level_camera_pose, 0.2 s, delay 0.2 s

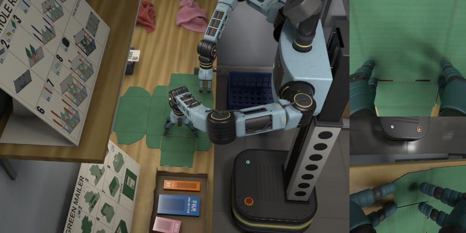R 94 1435 1285, -2 97 -26, -8 -26 -96, 34, tips 19 -25 109, 19 25 109, -19 25 109, -19 -25 109. L -20 1421 1053, 0 100 0, 100 0 -8, 112, tips 18 66 131, 19 -66 131, -19 -67 131, -19 67 131. Base. Camera 2235, -3 78 62, 100 3 0
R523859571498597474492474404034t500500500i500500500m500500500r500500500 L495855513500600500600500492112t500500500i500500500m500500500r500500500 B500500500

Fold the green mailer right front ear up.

R523855569498597477493476403033t500500501r500500501 L495857513500600500600500492102t500497501i500504501m500505501r500495501
